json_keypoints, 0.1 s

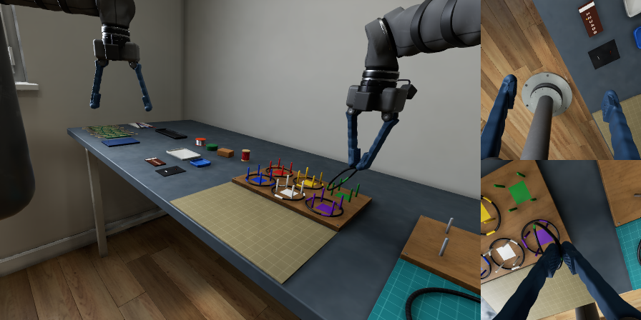R 631 -268 148, 2 0 -100, -46 -89 0, 3. L 480 338 210, 1 0 -100, 64 -77 0, 124. Camera 58 -290 301, 83 47 -31, 51 -86 8
{"right": {"points": [628.8, -267.8, 268.1, 636.3, -258.3, 148.2, 625.7, -278.4, 148.1]}, "left": {"points": [479.5, 337.8, 329.8, 526.2, 282.4, 210.1, 434.1, 393.1, 209.5]}}

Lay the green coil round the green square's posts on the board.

{"right": {"points": [646.7, -263.5, 266.5, 656.7, -256.6, 146.7, 643.5, -271.6, 146.4]}, "left": {"points": [479.5, 337.7, 329.9, 526.2, 282.2, 210.2, 434.1, 392.9, 209.5]}}
